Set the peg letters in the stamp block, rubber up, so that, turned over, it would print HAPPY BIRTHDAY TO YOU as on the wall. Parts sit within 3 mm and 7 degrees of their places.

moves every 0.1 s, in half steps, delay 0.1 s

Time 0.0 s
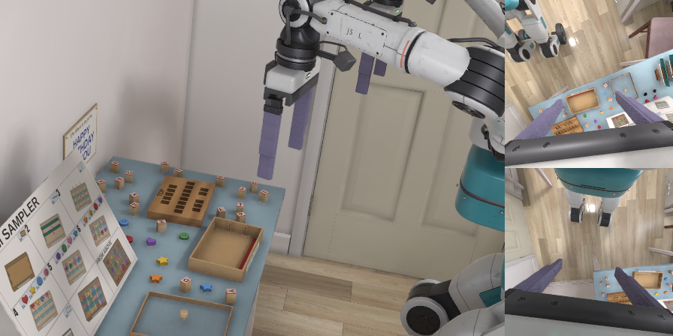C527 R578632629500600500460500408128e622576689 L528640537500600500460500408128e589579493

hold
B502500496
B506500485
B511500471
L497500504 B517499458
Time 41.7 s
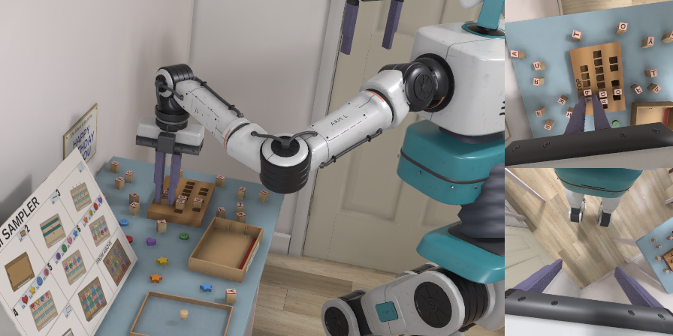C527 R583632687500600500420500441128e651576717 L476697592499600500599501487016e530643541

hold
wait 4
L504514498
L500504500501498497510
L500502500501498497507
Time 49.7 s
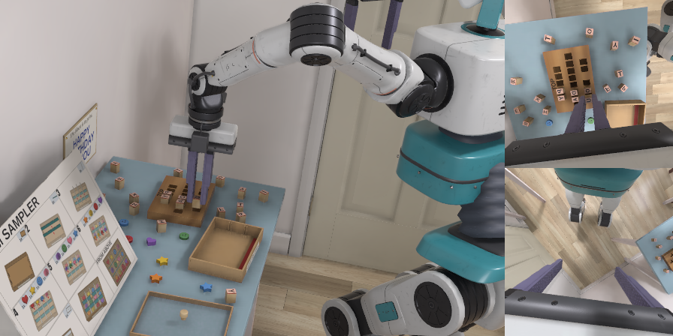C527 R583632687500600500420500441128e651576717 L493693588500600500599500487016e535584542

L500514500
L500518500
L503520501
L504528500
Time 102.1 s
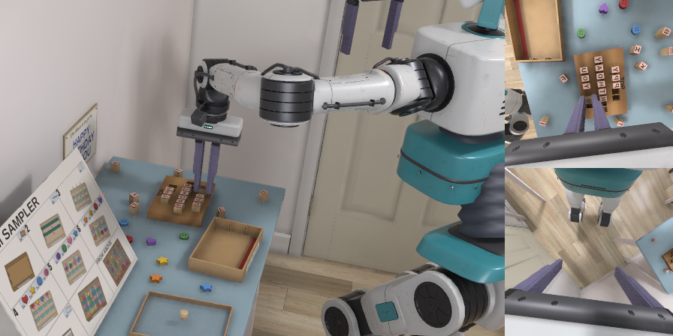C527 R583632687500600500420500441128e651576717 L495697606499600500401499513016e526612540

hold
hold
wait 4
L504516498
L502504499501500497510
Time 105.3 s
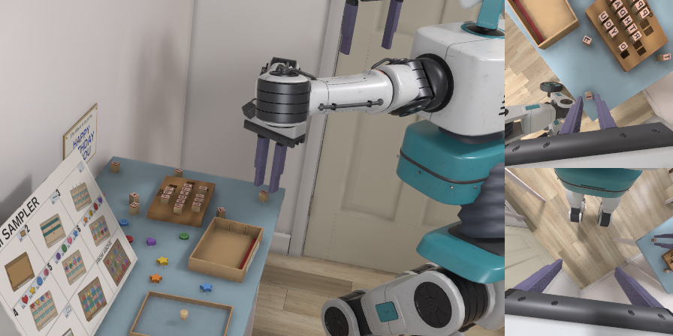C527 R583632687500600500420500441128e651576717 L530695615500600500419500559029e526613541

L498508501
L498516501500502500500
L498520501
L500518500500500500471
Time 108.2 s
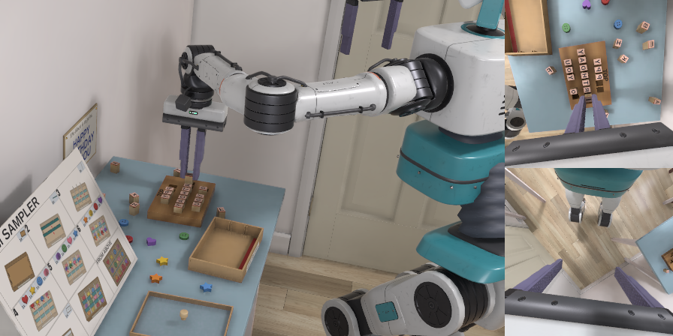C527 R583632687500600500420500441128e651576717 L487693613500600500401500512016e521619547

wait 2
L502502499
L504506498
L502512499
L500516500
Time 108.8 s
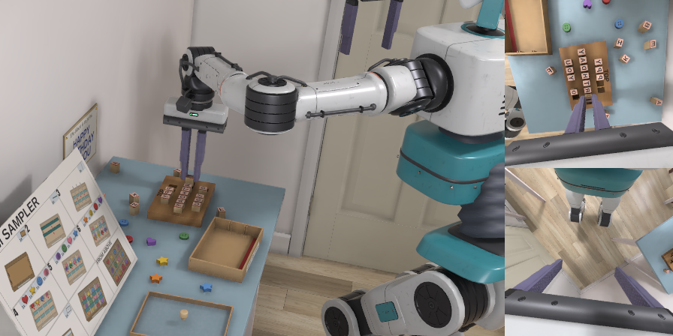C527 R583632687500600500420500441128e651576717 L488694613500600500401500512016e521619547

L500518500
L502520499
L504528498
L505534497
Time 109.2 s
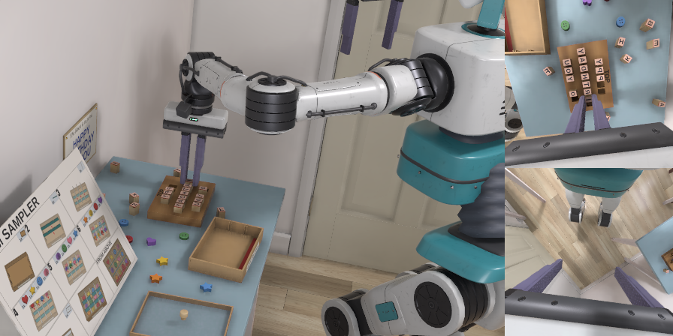C527 R583632687500600500420500441128e651576717 L487697613499600500401499512016e521619547

L505530497
L505530497499500498500
hold
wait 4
L504516498
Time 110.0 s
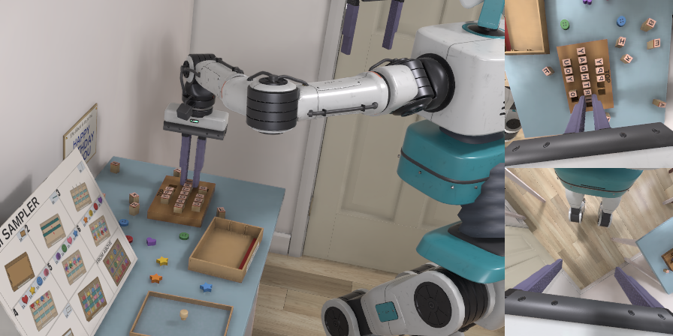C527 R583632687500600500420500441128e651576717 L487697613499600500401499512016e521619546

L502504499499500498510
L500502500499500498507
hold
L500500500
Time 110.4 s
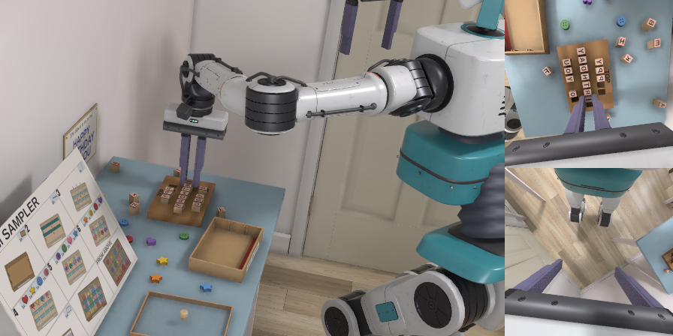C527 R583632687500600500420500441128e651576717 L487697613500600500401500512026e521619547

L500498500
L500490500
L498480501
L489468505501502502500
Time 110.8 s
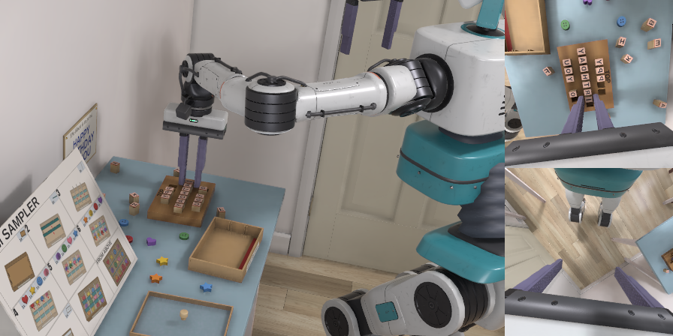C527 R583632687500600500420500441128e651576717 L487696613500600500401500512023e521618546

L474462510502504504511
L446474522504510509500
L415492532504516513500
L391500541504520518500e473536551
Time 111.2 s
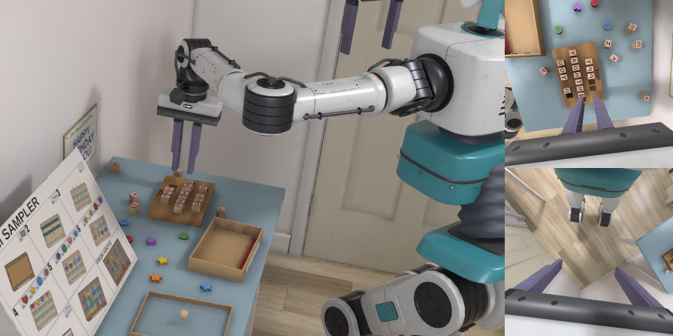C527 R583632687500600500420500441128e651576717 L478689616495600502402495518023e519623551

L382500546506522522500e474530557
L385498547506522522500
L397500540503520521500
L424500527502514517500
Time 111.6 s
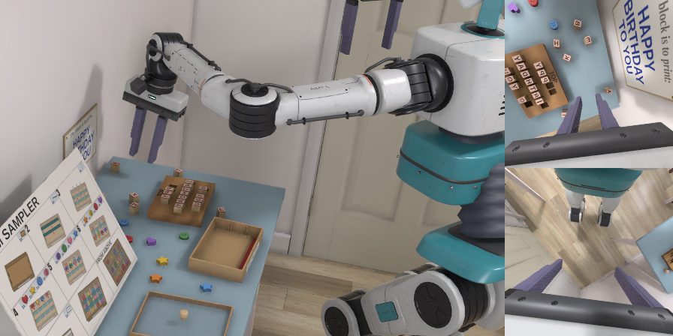C527 R583632687500600500420500441128e651576717 L454689626483598508408481533034e513629565

L454500515502508513500
L479510508
L493522503
L498524501
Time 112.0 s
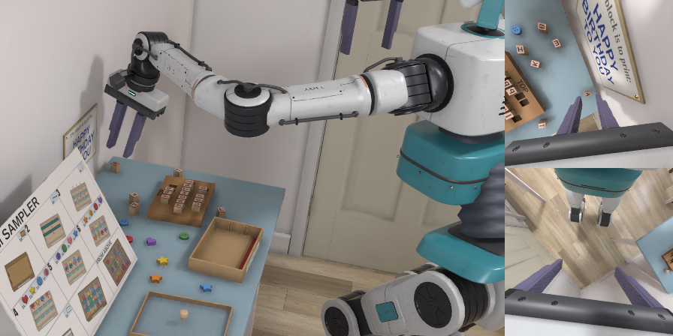C527 R583632687500600500420500441128e651576717 L445691629477597510411475538034e513631568

L500518500
L500510500
hold
hold
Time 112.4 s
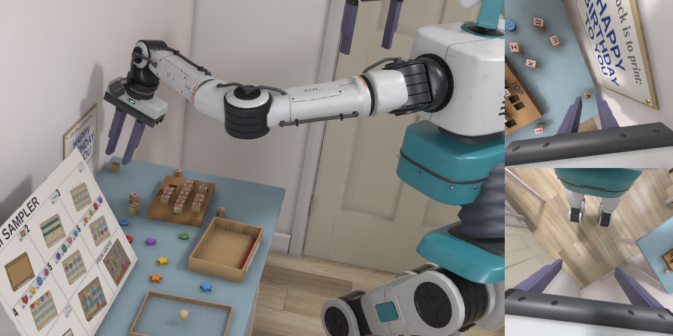C527 R583632687500600500420500441128e651576717 L445694629476597510411474538034e513632568

hold
L498510501500502500500
L495520503
L495524503
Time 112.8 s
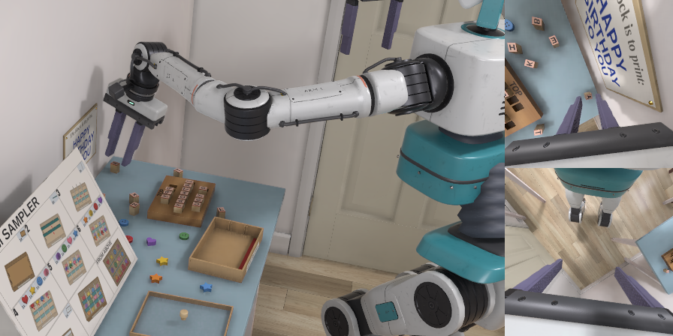C527 R583632687500600500420500441128e651576717 L445696630476597510411474539034e513632569

L494522501500500500466
L496514500
hold
hold
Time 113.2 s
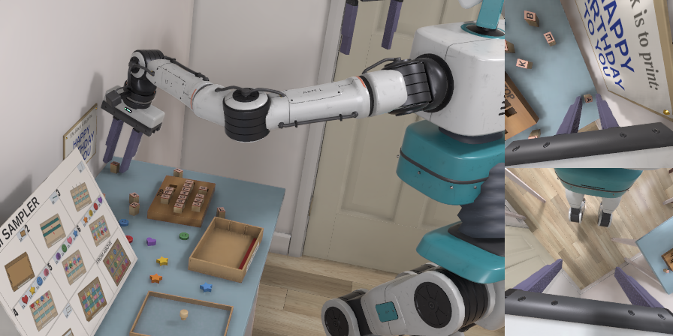C527 R583632687500600500420500441128e651576717 L444699630476597510411474539019e513634570

hold
hold
L501502502
L501494502
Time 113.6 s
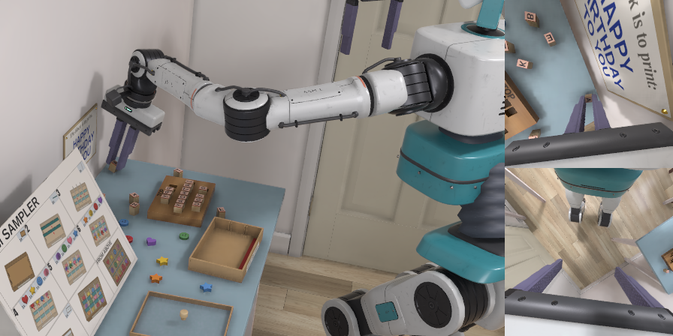C527 R583632687500600500420500441128e651576717 L444699630476597510411474538016e513633570

L503482501
L505458496
L514442491501496497500
L537452476500490491500
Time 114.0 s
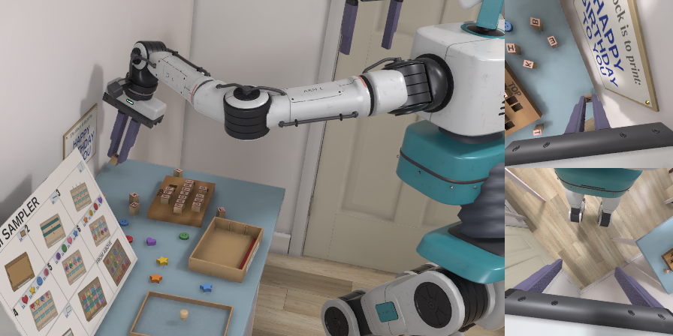C527 R583632687500600500420500441128e651576717 L445691629477597510411475537016e513631568

L562472459497486484500
L587488440495480480500
L604498430495476476500
L605502432494476474500
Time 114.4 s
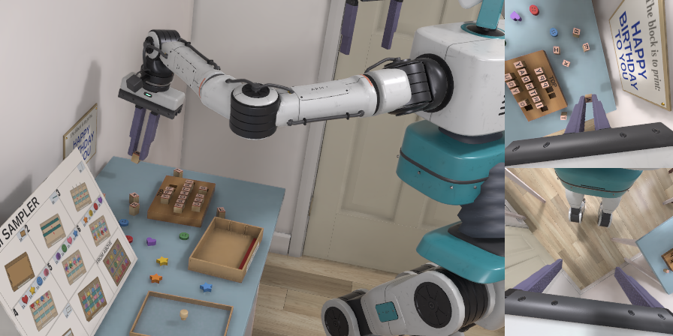C527 R583632687500600500420500441128e651576717 L463687617488599505404487524016e517624554

L593504440493478477500
L564506458495484485500
L535506476496490491500
L515514490
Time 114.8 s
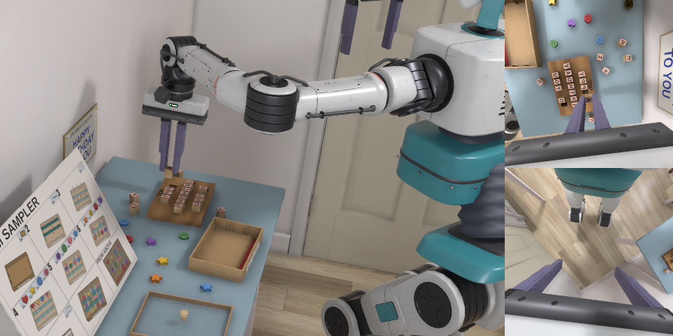C527 R583632687500600500420500441128e651576717 L477688608499600500401499512016e522618546

L505524497
L500524500
L500518500
L500510500
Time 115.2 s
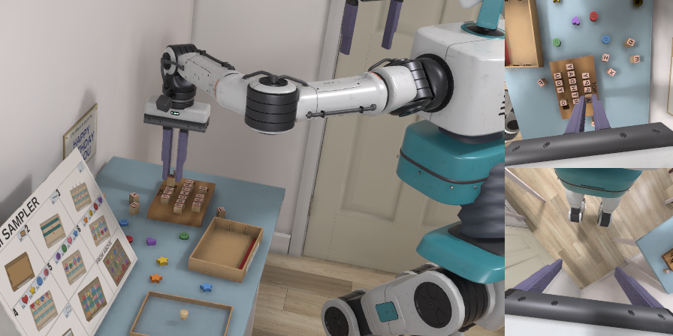C527 R583632687500600500420500441128e651576717 L478692607500600500401500512016e522618546

hold
hold
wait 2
L500506500
L499512498
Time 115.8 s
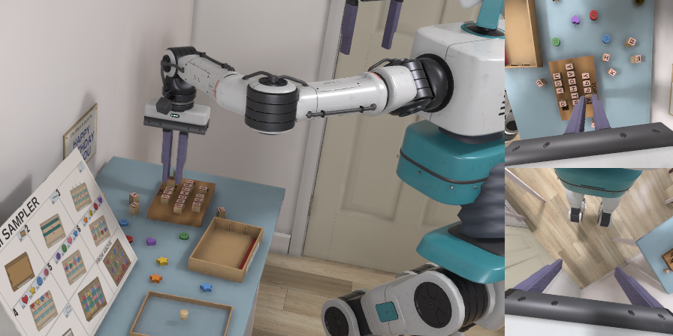C527 R583632687500600500420500441128e651576717 L478693607500600500401500512016e522618546

L499516498500502500500
L500520500
L503526501
L504538500
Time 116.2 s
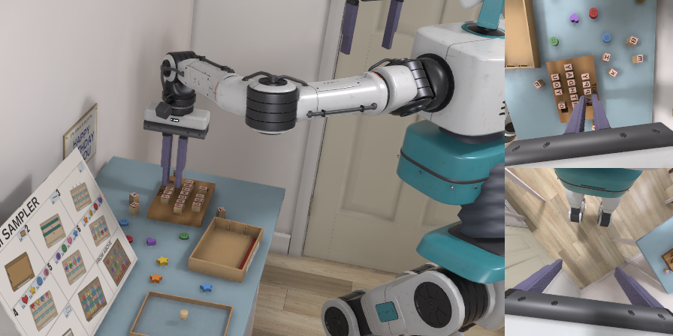C527 R583632687500600500420500441128e651576717 L478696607499600500401499512016e521619546

L504532498
hold
hold
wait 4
L502514499
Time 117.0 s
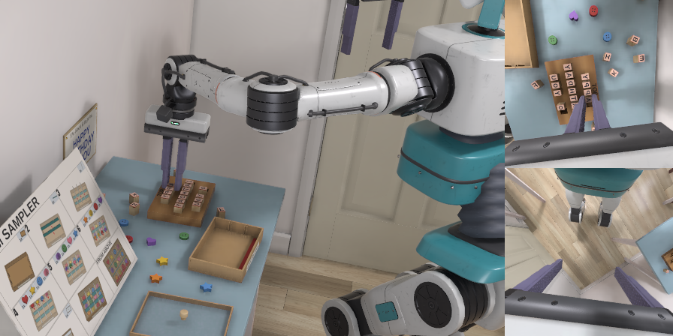C527 R583632687500600500420500441128e651576717 L478697607499600500401499512016e522618546

L502504499501500497510
L500502500501500497507
hold
hold
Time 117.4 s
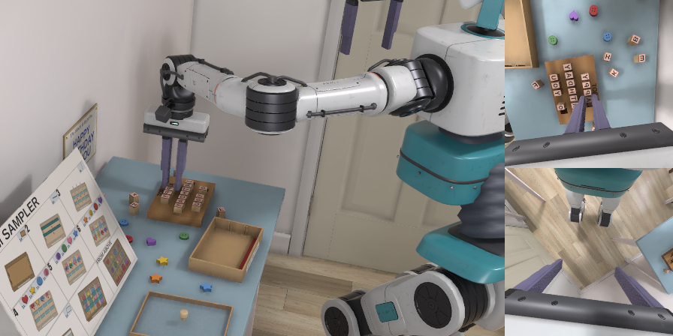C527 R583632687500600500420500441128e651576717 L478697607500600500401500512023e521619546

L500498500
L500490500
L499480498
L492468493500504500500
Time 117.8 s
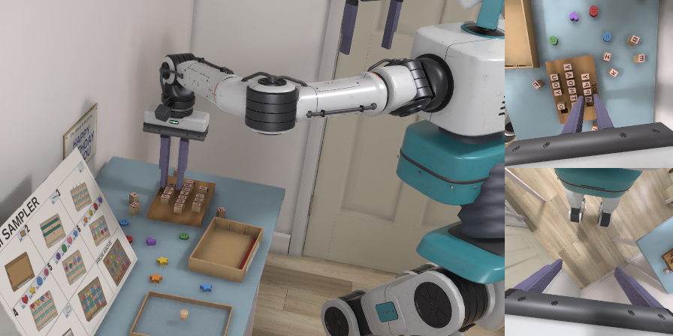C527 R583632687500600500420500441128e651576717 L478695607500600500401500512023e522618546

L480462485500510500506
L458476467500518500500
L435492449500528500500
L416498436498538501500
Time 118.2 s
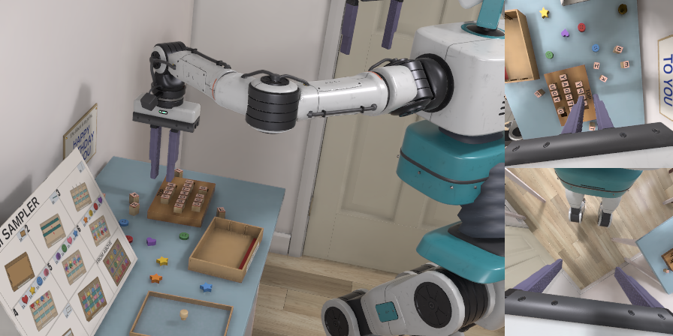C527 R583632687500600500420500441128e651576717 L469689600500600501403500526029e522618546

L406500430498542501500
L409502431500540500500
L420502439499536503500
L444502458499526503500
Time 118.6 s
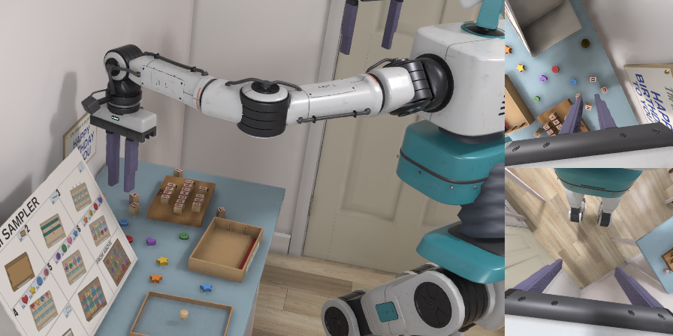C527 R583632687500600500420500441128e651576717 L450689585501600501416501554029e517624554

L468504475499516503500e488506521
L483514488e494500510
L494526496e498500501
L497526499
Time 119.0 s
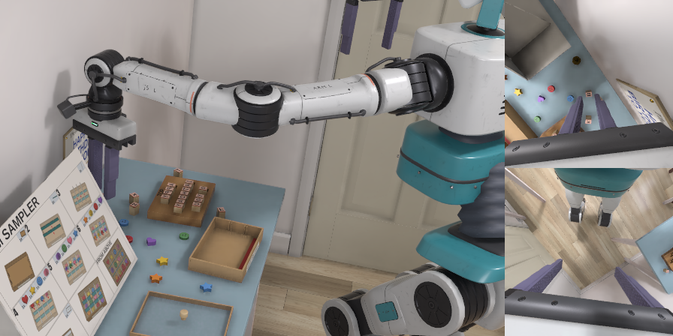C527 R583632687500600500420500441128e651576717 L445693582500600500420500560029e516625557

L500516500
L500508500
L500504500
hold
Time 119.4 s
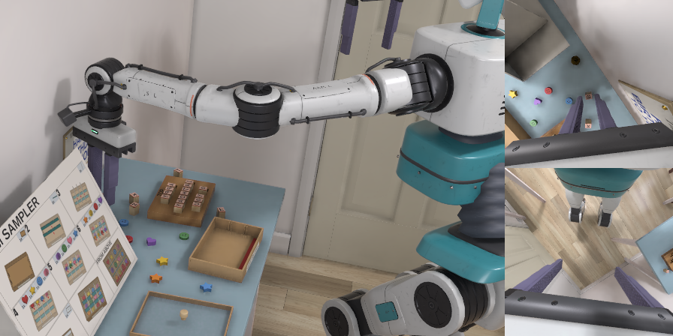C527 R583632687500600500420500441128e651576717 L445695582500600500420500559029e516625557

hold
L500508500
L500516500
L500520500
